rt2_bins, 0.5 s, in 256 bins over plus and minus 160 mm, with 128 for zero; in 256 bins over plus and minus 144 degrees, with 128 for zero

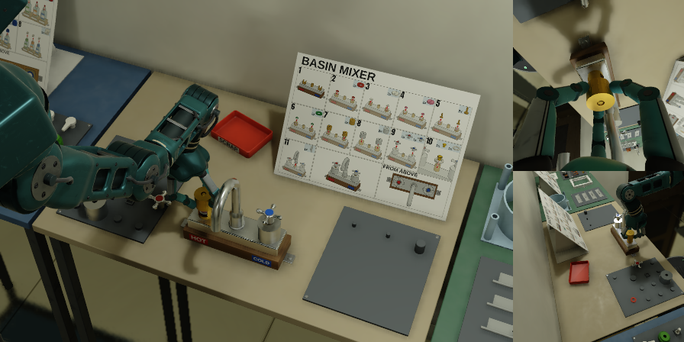R 540 59 114, 10 -26 -96, 78 -57 24, 36, tips 0 -26 152, 24 14 152, -23 13 152. Base. Camera -327 -645 1383, 57 37 -73, 55 -84 0

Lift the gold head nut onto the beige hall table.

0 129 129 145 128 128 110 218 128 128 128 128 128 128 128 128 128 128 128 128
